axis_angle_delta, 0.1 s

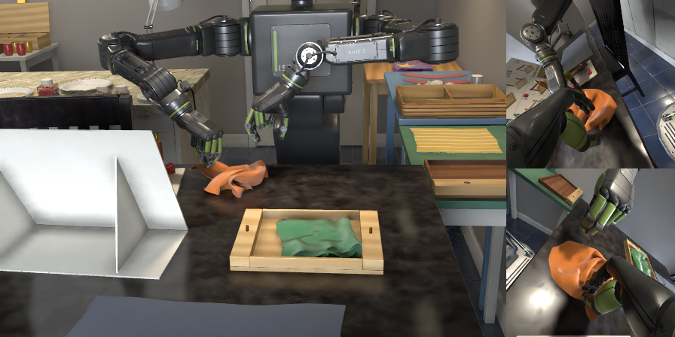R 430 -203 961, 0 1 -100, 16 99 1, 0, tips 17 33 123, 22 45 124, 5 40 122, -10 43 56, -22 42 51. L 360 -65 1010, 1 0 -100, -19 98 0, 44, tips 15 -17 124, 23 -76 125, 6 -76 125, -10 -40 66, -21 -39 60. Base. Camera 1834 127 1482, -92 -15 -35, -14 99 -4

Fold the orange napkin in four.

right position: 1.2 0.0 1.4; rotation: -0.14 0.56 0.82 0.1; gripper: 0.0; thumb: 0.3 2.9 -1.3; index: -0.4 -1.4 -0.7; middle: -0.1 -0.9 -0.7; ring: 0.0 0.0 0.0; little: 0.0 0.0 0.0
left position: -0.5 -1.3 -0.9; rotation: -0.98 -0.13 0.16 0.1; gripper: 4.4; thumb: 0.0 0.1 0.0; index: 0.0 0.0 0.0; middle: 0.0 0.0 0.0; ring: 0.0 0.0 0.0; little: 0.0 0.0 0.0
base: 0.0 0.0 0.0
